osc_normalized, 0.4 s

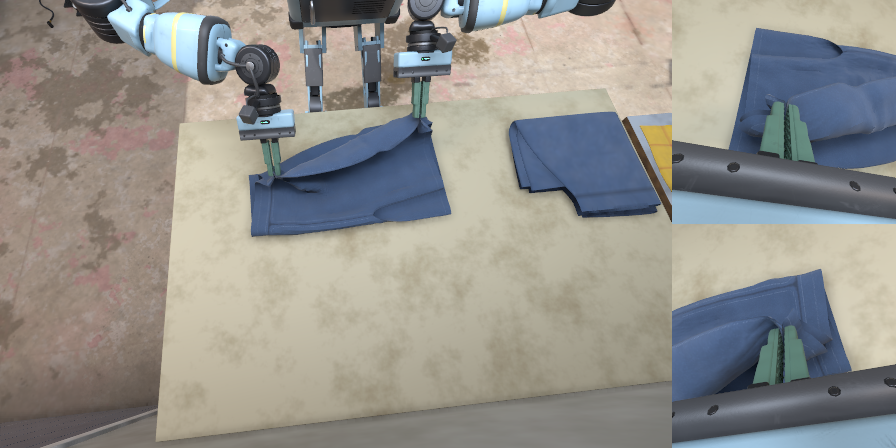R 571 -214 99, 66 0 -75, 0 -100 0, 4. L 471 118 132, 68 -1 -73, 0 -100 1, 3. Base. Camera 950 -113 739, -35 3 -94, 9 100 0

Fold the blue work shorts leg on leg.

[-0.064, -0.001, -0.145, -0.006, -0.110, 0.002, 0.95, -0.103, 0.000, -0.252, 0.002, -0.082, 0.001, 0.96, 0.000, 0.000, 0.000]
